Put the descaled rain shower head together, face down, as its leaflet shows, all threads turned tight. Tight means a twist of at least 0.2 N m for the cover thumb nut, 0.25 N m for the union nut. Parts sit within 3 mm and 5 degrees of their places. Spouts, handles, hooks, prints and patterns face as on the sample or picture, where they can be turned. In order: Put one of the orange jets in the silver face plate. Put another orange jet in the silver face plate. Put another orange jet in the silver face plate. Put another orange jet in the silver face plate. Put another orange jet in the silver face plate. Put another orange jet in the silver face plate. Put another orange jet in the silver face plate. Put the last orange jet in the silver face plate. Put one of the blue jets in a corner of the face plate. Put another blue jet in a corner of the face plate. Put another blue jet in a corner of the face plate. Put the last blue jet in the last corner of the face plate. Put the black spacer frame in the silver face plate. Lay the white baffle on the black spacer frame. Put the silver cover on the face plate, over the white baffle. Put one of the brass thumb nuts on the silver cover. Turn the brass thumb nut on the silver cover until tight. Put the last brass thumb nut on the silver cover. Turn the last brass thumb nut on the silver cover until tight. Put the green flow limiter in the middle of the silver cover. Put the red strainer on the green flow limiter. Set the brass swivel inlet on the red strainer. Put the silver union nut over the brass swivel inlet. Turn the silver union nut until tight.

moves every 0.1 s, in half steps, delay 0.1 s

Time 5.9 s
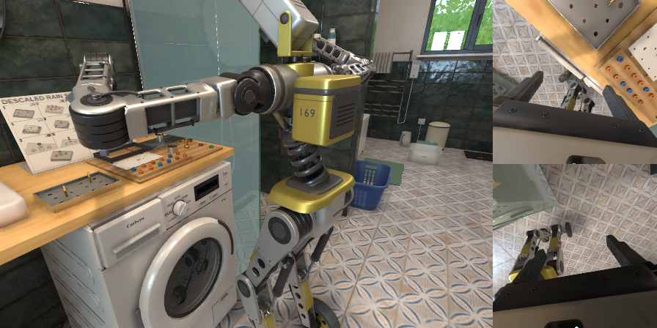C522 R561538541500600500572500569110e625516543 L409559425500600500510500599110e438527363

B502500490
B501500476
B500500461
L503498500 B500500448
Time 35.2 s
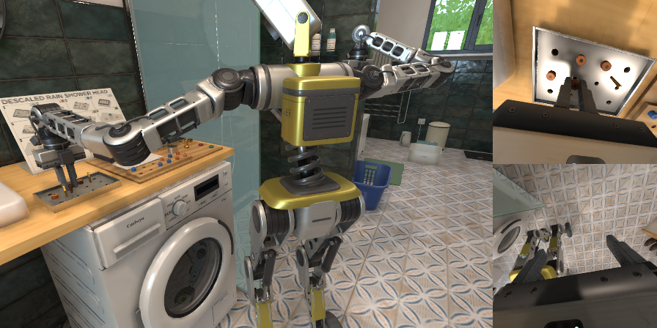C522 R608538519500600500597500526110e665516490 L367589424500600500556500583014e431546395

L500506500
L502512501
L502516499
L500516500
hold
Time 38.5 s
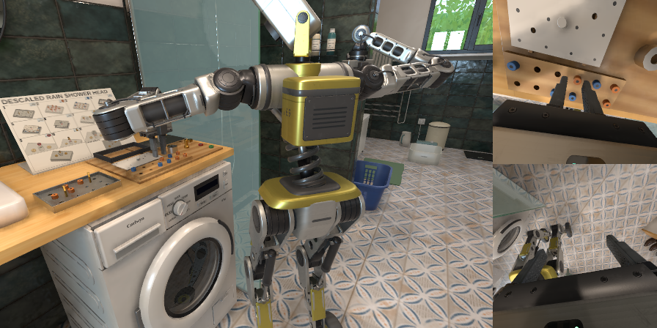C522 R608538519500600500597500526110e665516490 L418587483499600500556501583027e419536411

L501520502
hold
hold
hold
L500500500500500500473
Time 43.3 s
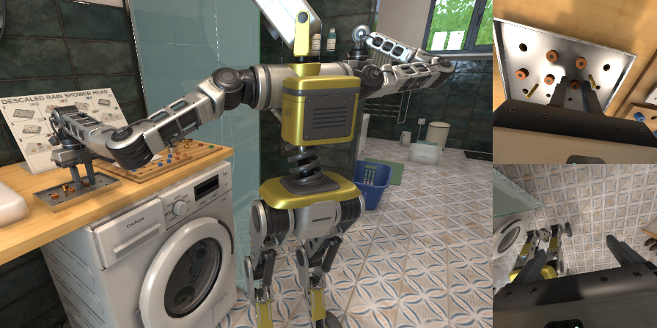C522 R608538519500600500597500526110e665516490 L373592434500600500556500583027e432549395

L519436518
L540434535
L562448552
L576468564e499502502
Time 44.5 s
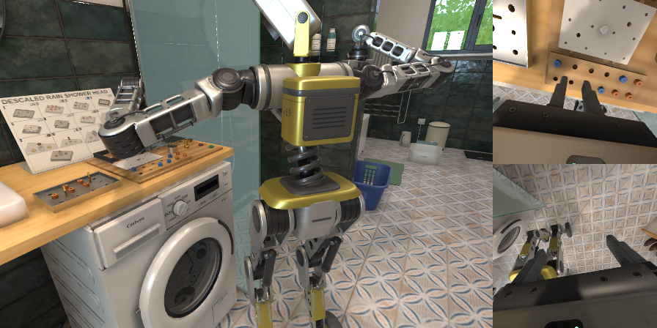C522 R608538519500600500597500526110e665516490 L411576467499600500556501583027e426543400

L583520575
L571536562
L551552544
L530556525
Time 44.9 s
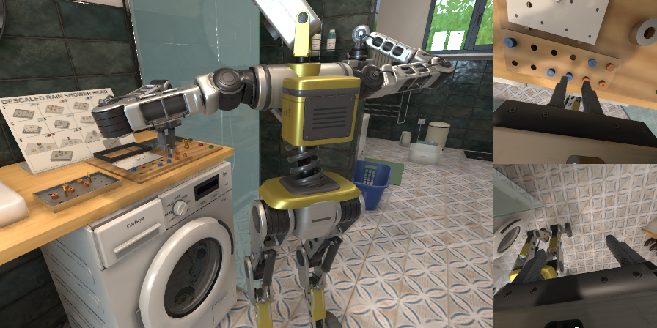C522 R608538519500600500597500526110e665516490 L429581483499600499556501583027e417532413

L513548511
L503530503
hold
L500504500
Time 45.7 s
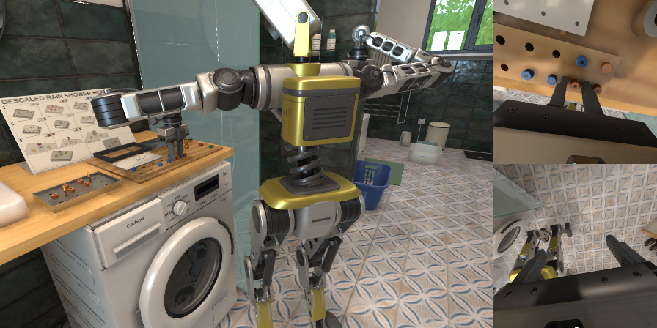C522 R608538519500600500597500526110e665516490 L432590485500600500556500583027e417531415

hold
hold
L500492500
L500480500
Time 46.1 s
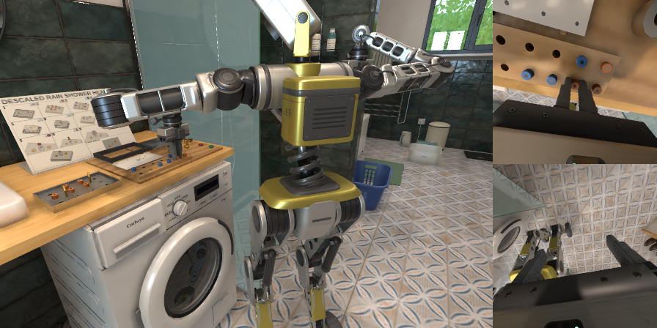C522 R608538519500600500597500526110e665516490 L432589485500600500556500583014e417531415

L493460496
L479442485
L461440469
L439454452
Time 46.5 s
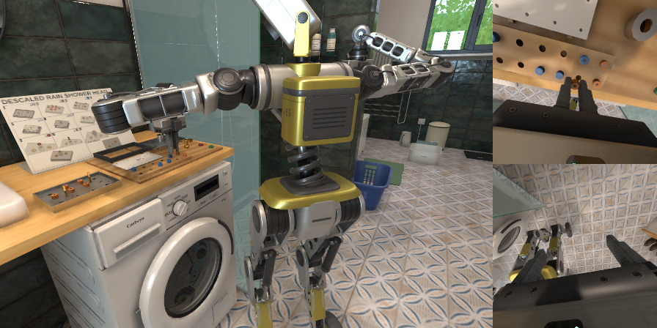C522 R608538519500600500597500526110e665516490 L428579482500600500556500583014e419535411

L426472439
L418486435
L416496434e529528463
L415500432e526516466
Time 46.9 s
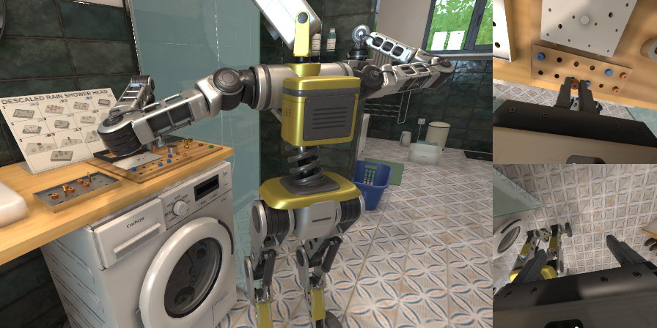C522 R608538519500600500597500526110e665516490 L413575471500600501556499583014e424543404

L415502432
L414502434
L414506434
L416510434
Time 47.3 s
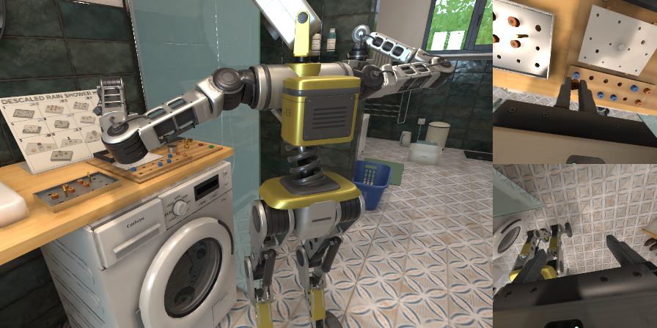C522 R608538519500600500597500526110e665516490 L393575455501600500556499583014e429547398

L423522438
L433536446
L450544462e506496490
L474540482
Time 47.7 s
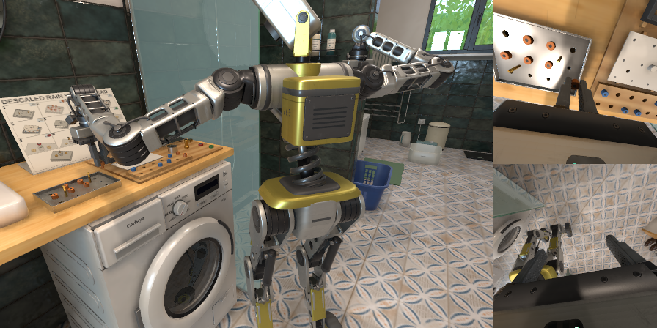C522 R608538519500600500597500526110e665516490 L381580444501600500556499583014e430547397

L491528496
hold
L500502500
hold
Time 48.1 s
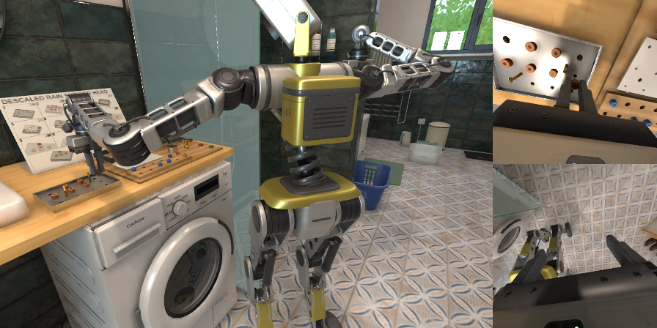C522 R608538519500600500597500526110e665516490 L379585443500600500556500583014e431547396

hold
L500512500
L502522501
L502528501
L500526500
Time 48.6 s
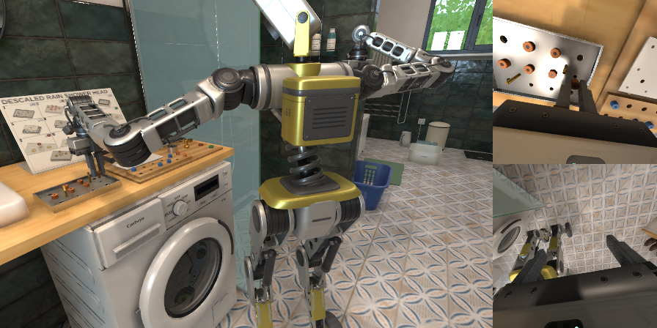C522 R608538519500600500597500526110e665516490 L379587443500600500556500583014e431548396

L500524500
L500518500
L500510500
hold
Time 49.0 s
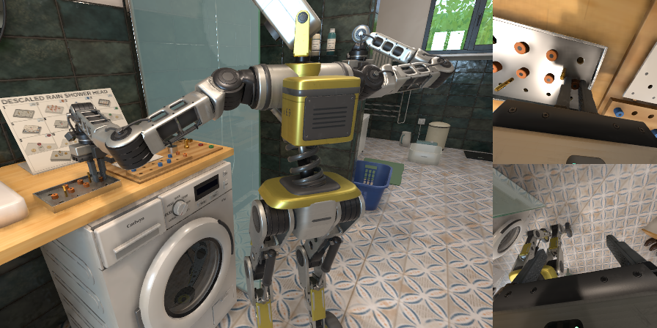C522 R608538519500600500597500526110e665516490 L379592443500600500556500583014e432549395

hold
L500502500500500500513
hold
hold
hold
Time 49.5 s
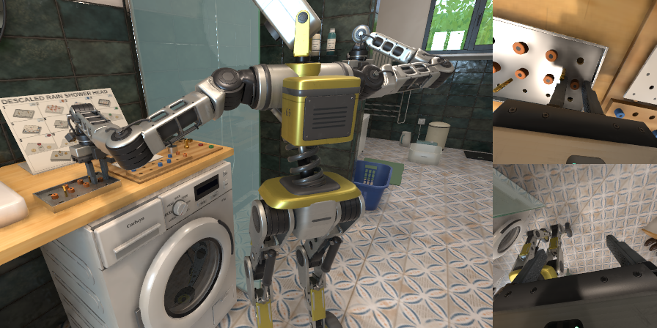C522 R608538519500600500597500526110e665516490 L379593443500600500556500583027e432549395

L500492500
L500478500
L506458507
L515438519
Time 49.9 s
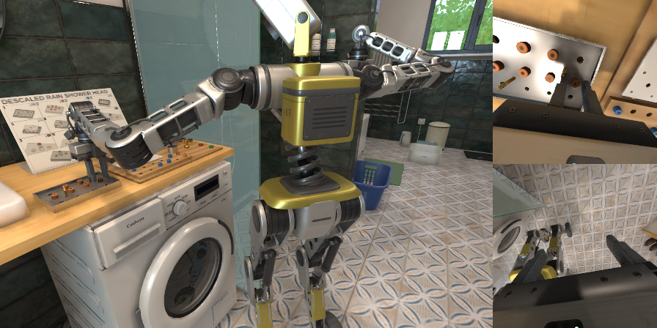C522 R608538519500600500597500526110e665516490 L379590443500600500556500583027e432549395

L531434537
L551446557e483482513
L563466572e482486517
L569482579e481490522
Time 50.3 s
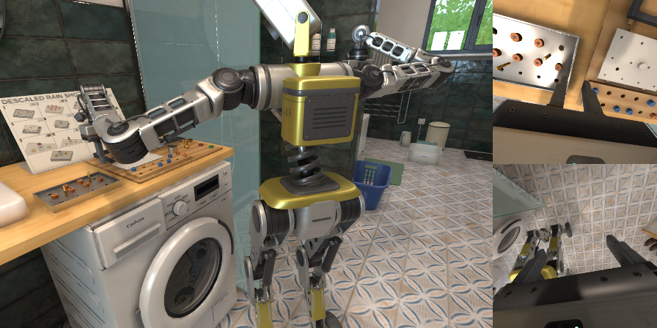C522 R608538519500600500597500526110e665516490 L387577452499600500556501583027e429546397

L571494580e478488527
L571500580
L571500580
L572500582
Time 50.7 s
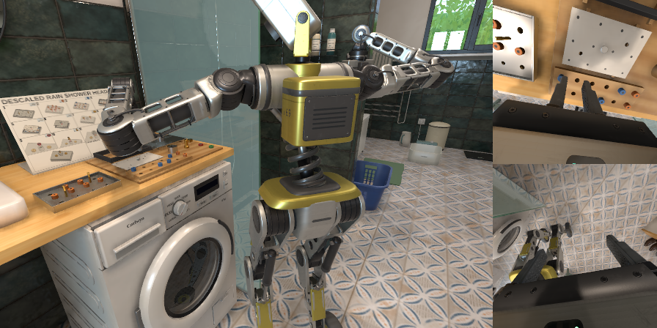C522 R608538519500600500597500526110e665516490 L404576471499600499556501583027e423542405

L572502582
L572504582
L570510581
L569520579
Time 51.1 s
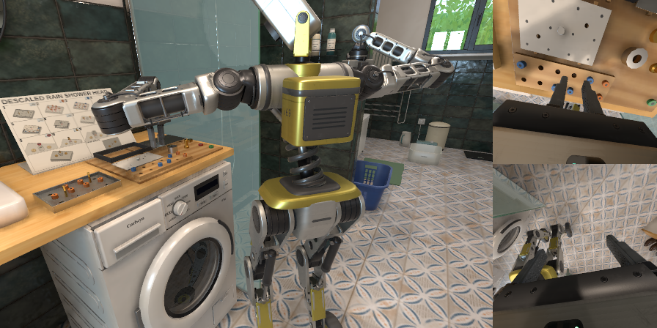C522 R608538519500600500597500526110e665516490 L419577488499600499556501583027e416529417

L560536567
L542554547
L522556527
L508546512
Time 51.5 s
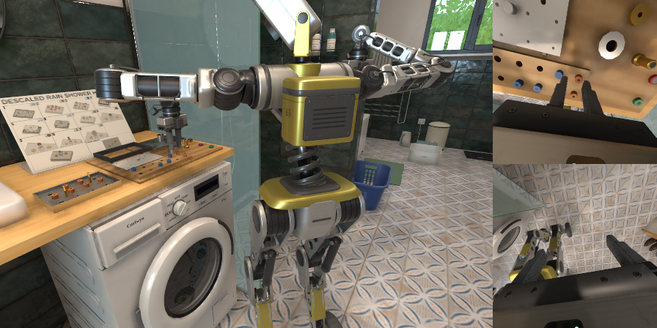C522 R608538519500600500597500526110e665516490 L429586499499600499556501583027e413515431

L501528504
hold
L498502501
hold
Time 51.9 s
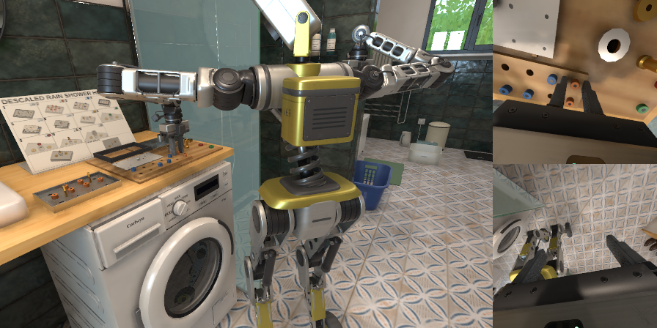C522 R608538519500600500597500526110e665516490 L429590499500600500556500583027e413515432

hold
L500500500500500500473
hold
hold
hold
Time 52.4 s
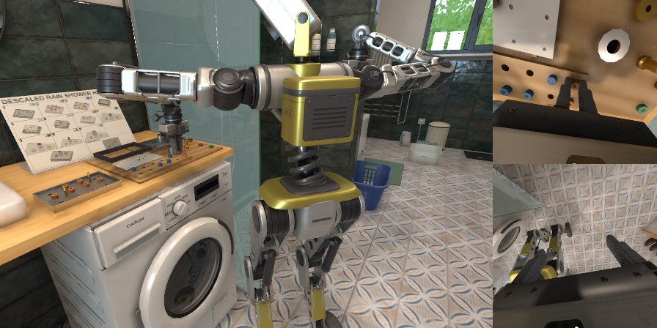C522 R608538519500600500597500526110e665516490 L429590499500600500556500583014e413515432

L500492500
L500478500
L494458491
L483438476
L468438453
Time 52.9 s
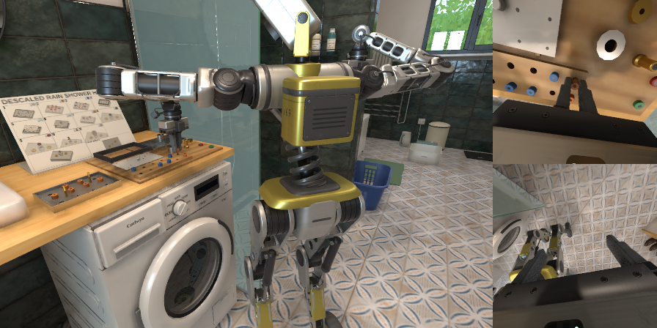C522 R608538519500600500597500526110e665516490 L428583498500600500556500583014e413518427

L452454430
L442476414e533608423
L439492407e542588424
L438500403498500501500e544558432
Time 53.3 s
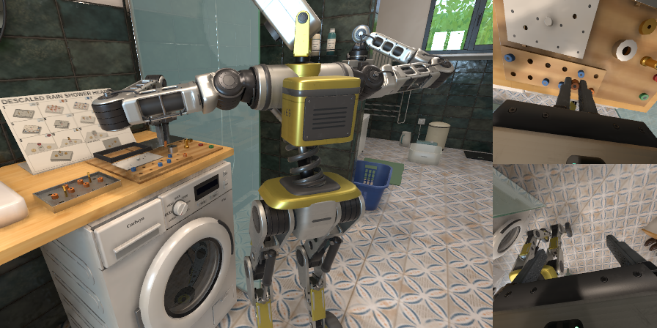C522 R608538519500600500597500526110e665516490 L419575486500600501556499583014e417535414

L436500403e542532435
L435500406e540524441
L435500406e539522452
L435502406
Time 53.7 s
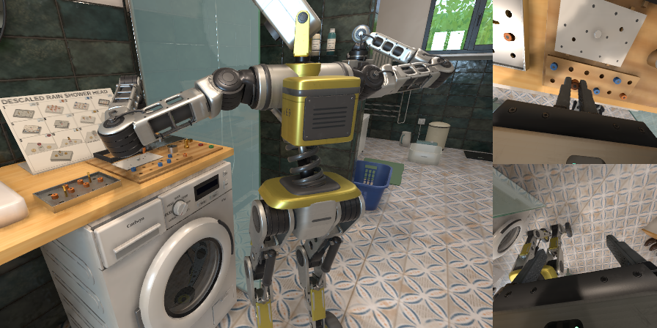C522 R608538519500600500597500526110e665516490 L406575466500600501556499583014e426544401

L435502406
L437502405
L437500405
L436502408
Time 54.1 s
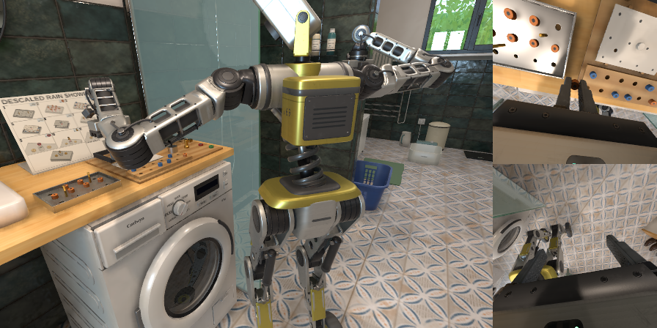C522 R608538519500600500597500526110e665516490 L393575446501600501556499583014e434548393

L436508408
L439520413
L446534422
L460542443
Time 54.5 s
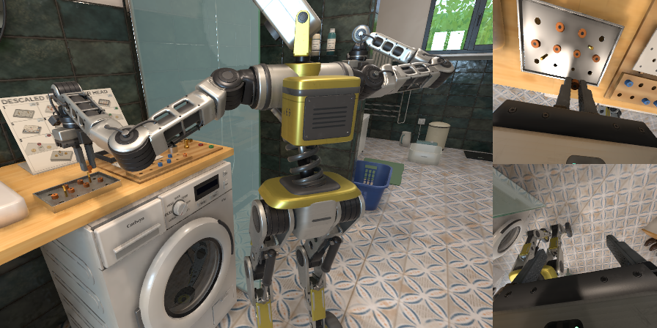C522 R608538519500600500597500526110e665516490 L379578425501600501556499583014e437548389

L480542470
L493530489
hold
L498502501
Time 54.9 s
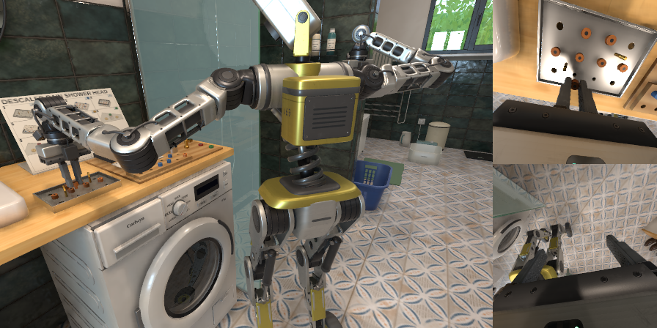C522 R608538519500600500597500526110e665516490 L375585419500600500556500583014e438549389

hold
hold
L498510501
L498522501
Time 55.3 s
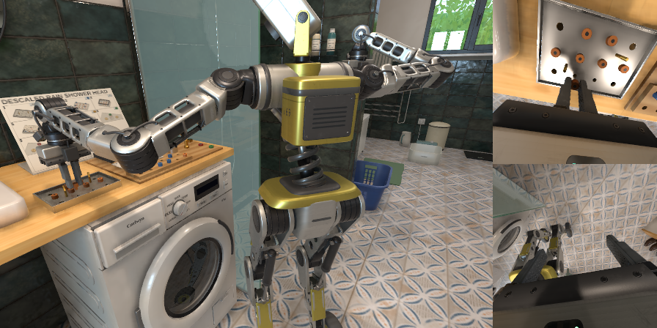C522 R608538519500600500597500526110e665516490 L375585419500600500556500583014e438549389

L498528501
L500526500
L500522500
L500518500
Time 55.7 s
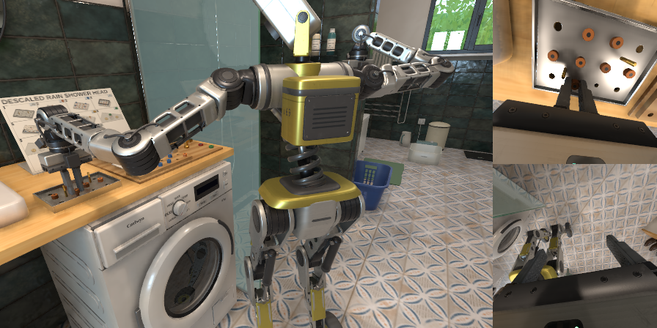C522 R608538519500600500597500526110e665516490 L375591419500600500556500583014e439550389

L500510500
L500504500
hold
hold
L500502500500500500513
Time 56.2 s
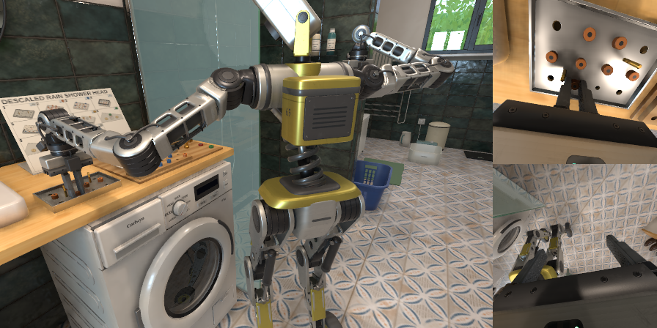C522 R608538519500600500597500526110e665516490 L374592419500600500556500583014e439551389

hold
hold
hold
L500492500
L500478500
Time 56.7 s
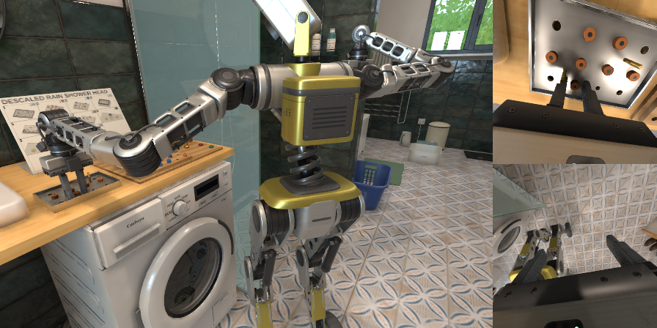C522 R608538519500600500597500526110e665516490 L374593419500600500556500583027e439551389

L506458507
L515438519
L531434537
L549446557
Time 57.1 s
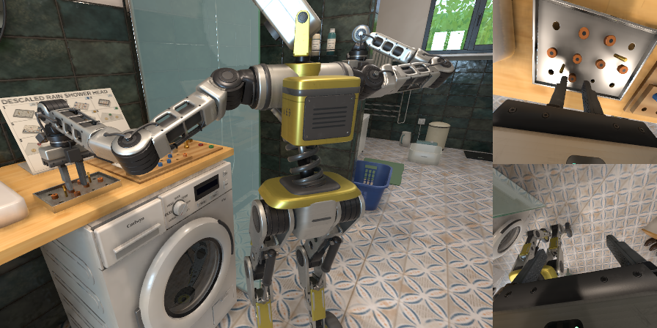C522 R608538519500600500597500526110e665516490 L377582422500600500556500583027e438549389

L561466573
L567484579e496506507
L570496581e494502508
L570500581e489498511
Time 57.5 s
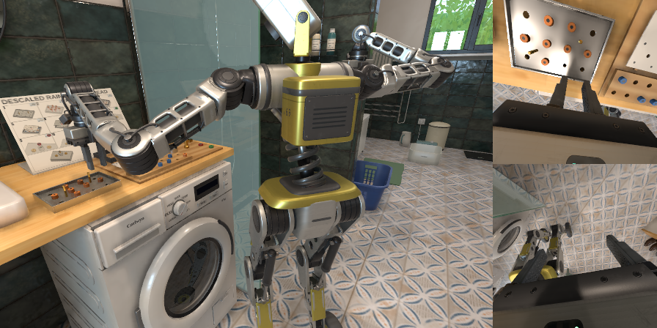C522 R608538519500600500597500526110e665516490 L388576435499600500556501583027e437550390

L570500583e482482509
L570502583e475474515
L570502583
L570502583
